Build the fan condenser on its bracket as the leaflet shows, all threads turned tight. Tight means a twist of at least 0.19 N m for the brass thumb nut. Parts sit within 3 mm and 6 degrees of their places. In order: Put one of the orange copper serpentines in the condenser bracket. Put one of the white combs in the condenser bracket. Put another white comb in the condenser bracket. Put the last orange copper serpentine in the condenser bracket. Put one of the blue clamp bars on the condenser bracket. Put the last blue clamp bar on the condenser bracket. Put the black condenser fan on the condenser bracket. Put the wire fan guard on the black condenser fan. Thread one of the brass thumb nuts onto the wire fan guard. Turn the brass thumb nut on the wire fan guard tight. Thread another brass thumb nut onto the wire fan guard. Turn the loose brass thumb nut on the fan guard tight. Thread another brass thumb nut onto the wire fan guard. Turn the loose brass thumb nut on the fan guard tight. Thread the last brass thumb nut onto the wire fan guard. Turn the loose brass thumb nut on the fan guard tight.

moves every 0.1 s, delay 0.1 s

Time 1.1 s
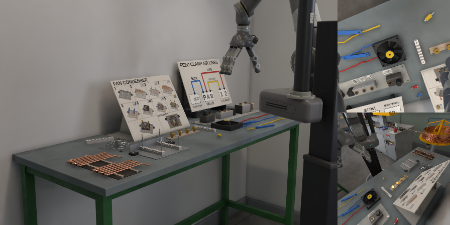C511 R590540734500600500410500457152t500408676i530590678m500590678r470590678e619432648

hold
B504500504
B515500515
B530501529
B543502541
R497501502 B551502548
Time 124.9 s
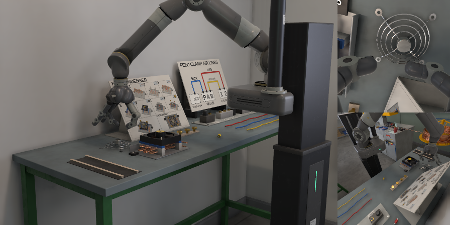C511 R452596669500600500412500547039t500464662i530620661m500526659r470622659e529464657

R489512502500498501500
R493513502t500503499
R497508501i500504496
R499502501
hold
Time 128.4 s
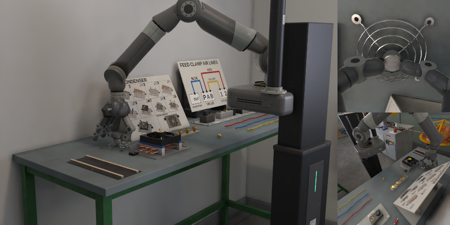C511 R448608670500600500414500550019t500476658i530600674m500518661r470604673e522475659

R503465500
R512461497500501500500i500497501
R523462493500503500500
R537467489500505499500
R547474486500506499500
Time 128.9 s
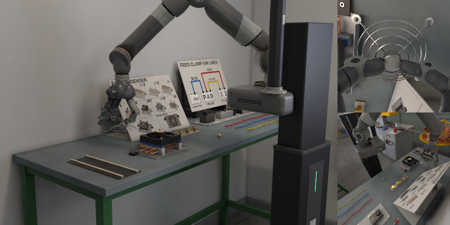C511 R455589668499600500415499553019t500476658i530595676m500518661r470602674e532461657

R553485484500507499500
R556495483500507499500
R552503484501506499500
R546506487501506499500
R536506490500505499500
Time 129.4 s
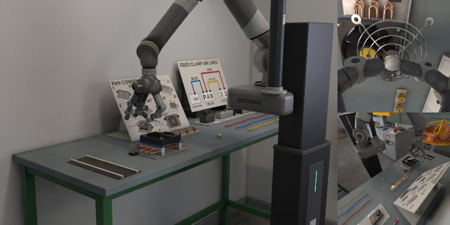C511 R484584659499600501423499563019t500476658i530595676m500518661r470602674e551444652

R525505493500503499500
R513504496
hold
hold
hold
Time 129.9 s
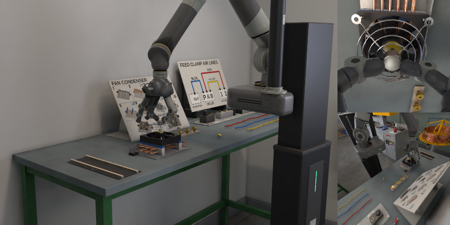C511 R493586656499600501425499566019t500476658i530595676m500518661r470602674e556441651

R500504501500500501500
R501508501500500502500
R501508501
R500505500
R500504500
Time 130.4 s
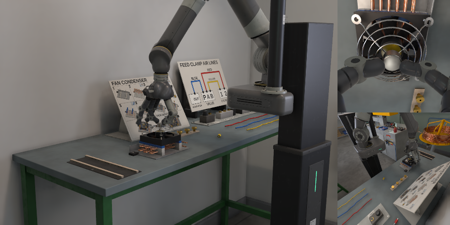C511 R493589657498600501425498566019t500476658i530595676m500518661r470602674e555442651

R500504500
R501504500e498502495
R501504500t500506497m500489494e498502495
R500505500e497502499
R500505500
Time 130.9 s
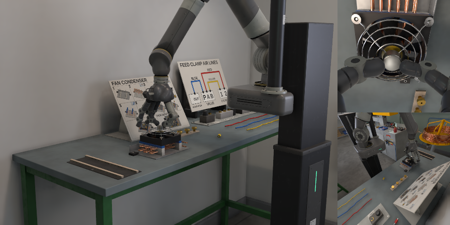C511 R493592657498600501425498566019t500476658i530595676m500518661r470602674e553443649

hold
hold
hold
R500500501t500503498m500494497r500503498
Rt500501500m500499500r500501500
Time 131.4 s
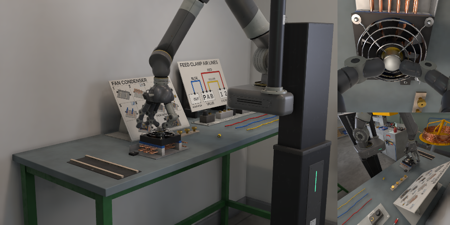C511 R493593657498600501425498566019t500476658i530595676m500518661r470602674e553444649

Rt500498500m500502500
Rt500497500m500503500
Rt500495500m500505500
Rt500491500i500513493m500511500r500510493
Rt500494499i500520489r500513491
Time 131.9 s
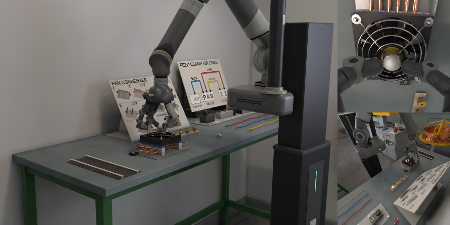C511 R493593657498600501425498566025t500472659i530595676m500521661r470603673e552444650

Ri500518490m500507499r500513491
Ri500515490r500513490
Rt500501500i500512491r500510492
Rt500500501i500510492r500507494
Rr500504496
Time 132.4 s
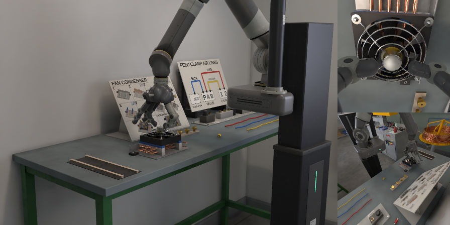C511 R493593657498600501425498566038t500468657i530620661m500530660r470622660e552444650

hold
Rr500503497
Rr500503497
Rr500503497
R500494500r500503497
R500485500r500503497
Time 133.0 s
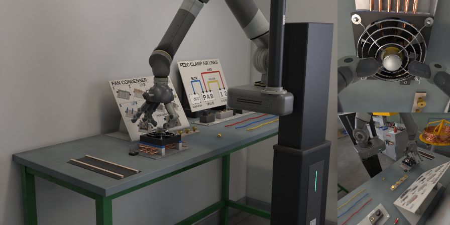C511 R493593657498600501425498566039t500468658i530624657m500530660r470620662e552444650

R500479500500501499500r500503497
R500478500499500498500
R500484500499500498500r500506495
R500493500r500507494
hold
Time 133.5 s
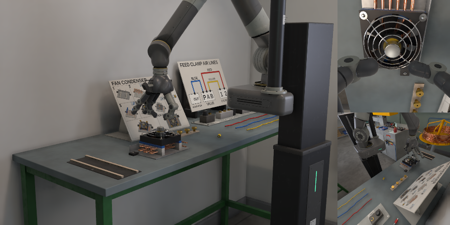C511 R493583657499600500426500567039t500468658i530624657m500530660r470618663e559440651

hold
hold
Rt500498502m500502502
Rt500487511m500515512
Rt500467519m500537519
Rt500451517m500547516
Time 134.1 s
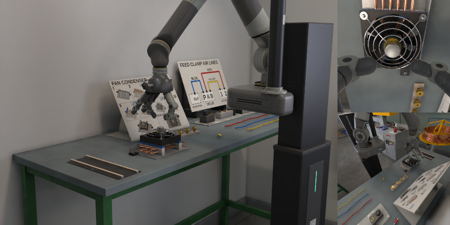C511 R493583657500600500426500567045t500465661i530624657m500533664r470625657e559440651

Rt500456509m500540507
hold
Rt500483497m500514498
hold
hold
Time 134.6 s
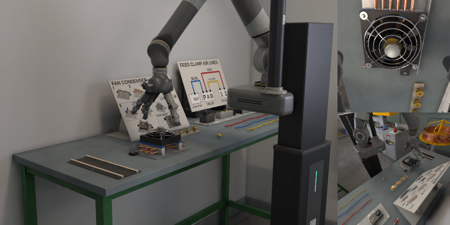C511 R493583657500600500426500567152t500410677i530624657m500588678r470625657e559440651

R501500503500495500500t500507499m500490500
R501501507500489500500t500512499m500487500
R502502510500485500500t500510499m500488500
R503502512500482500500t500509499m500489499
R504502513500480500500t500508500m500488500
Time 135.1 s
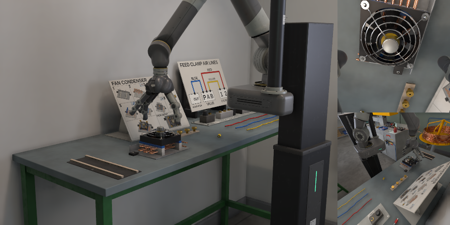C511 R494584660500600500415500552135t500419676i530624657m500577678r470625657e558440653

R504502513500480500500t500508500m500488500
R503503513500480500500t500507500m500488500
R503503513500480500500t500507500m500488500
R504503513500479500500t500507500m500488500
R504502513500480500500t500508499m500488500
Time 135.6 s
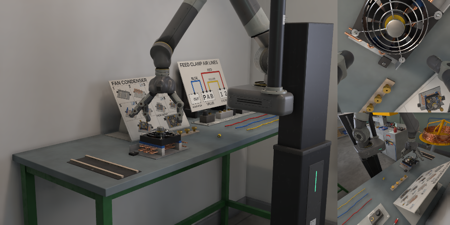C511 R496585667500600500401500514106t500429676i530624657m500559678r470625657e558440659

R503502513500480500500t500509499m500488500
R503502513500480500500t500510500m500488500
R503502513500480500500t500510500m500488500
R503502513500480500500t500510500m500488500
R503503513500480500500t500510500m500488500
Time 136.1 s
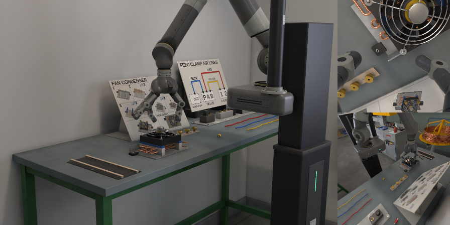C511 R498586674500600500403500474076t500441676i530624657m500541678r470625657e559440665

R503503513500480500500t500510500m500489500
R504502513500480500500t500512500m500495500
R504502513500480500500t500512500m500496500
R503502513500480500500t500512500
R503503513500480500500t500512500m500498500
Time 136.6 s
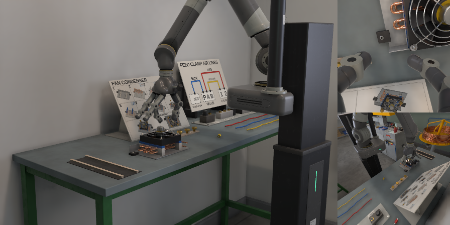C511 R499588682500600500421500439050t500456676i530624657m500530678r470625657e559440672

R503503513501480500500t500512500
R504502513501480500500t500502499i500499501m500495499r500499500
R504502513500480500500t500503500i500501500m500499500r500500499
R503503513500480500500t500502499m500497499r500500499
R503503513500480500500t500507499i500497503m500493498r500497503
